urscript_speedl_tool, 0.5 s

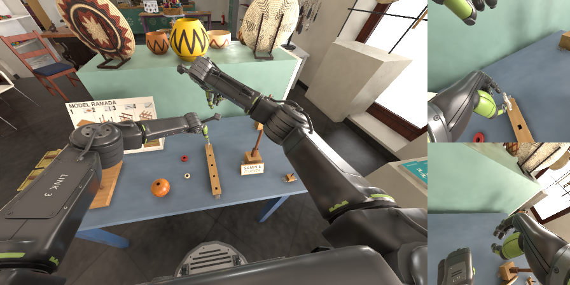R 1 368 567, -2 100 7, 54 -5 84, 16, tips 15 31 124, 24 62 125, 6 62 125, -10 40 66, -21 39 59. L -37 540 540, 26 96 5, 16 1 -99, 15, tips 15 -26 124, 15 -67 125, 7 -44 74, -10 -41 66, -21 -39 60. Base. Head -8 48. Camera 1421, 0 74 67, 100 0 0

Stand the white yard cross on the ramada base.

speedl(in_tool([0.000, 0.000, 0.000, 0.00, 0.00, 0.00]), a=5) # right
rq_move(211) # right
set_thumb([0.000, 0.000, 0.000]) # right
set_index([0.000, 0.000, 0.000]) # right
set_middle([0.000, 0.000, 0.000]) # right
set_ring([0.000, 0.000, 0.000]) # right
set_little([0.000, 0.000, 0.000]) # right
speedl(in_tool([0.001, 0.000, 0.035, -0.01, 0.00, 0.00]), a=5) # left
rq_move(216) # left
set_thumb([0.000, 0.000, 0.000]) # left
set_index([0.000, 0.000, 0.000]) # left
set_middle([0.000, 0.000, 0.000]) # left
set_ring([0.000, 0.000, 0.000]) # left
set_little([0.000, 0.000, 0.000]) # left
set_base([0.000, 0.000, 0.000])
set_head([0.00, 0.00])
